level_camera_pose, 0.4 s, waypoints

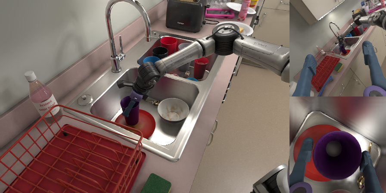R -91 614 592, -44 89 11, 25 0 97, 100. L 332 155 -80, -34 10 93, 90 31 30, 100. Camera 732, -3 69 72, 100 4 0
R477654398456589511525500597100 L583539230466510593590531530100

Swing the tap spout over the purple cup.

R499626395441580511519501598100
